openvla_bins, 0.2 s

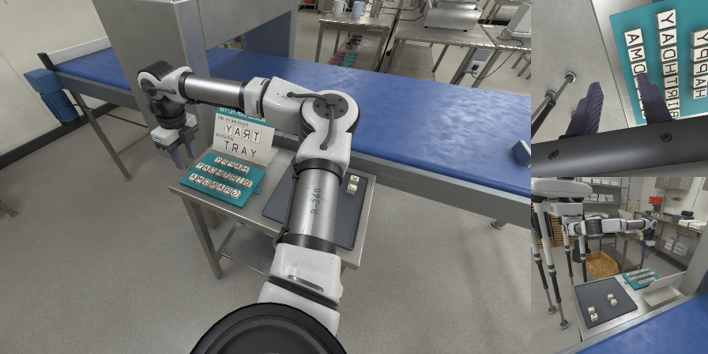R -228 -50 636, -1 69 72, 45 -64 62, 40. Base. Head 2 46. Camera 559, 0 -70 -72

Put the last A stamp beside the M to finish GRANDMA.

130 127 119 128 128 128 93 128 128 128 128 128
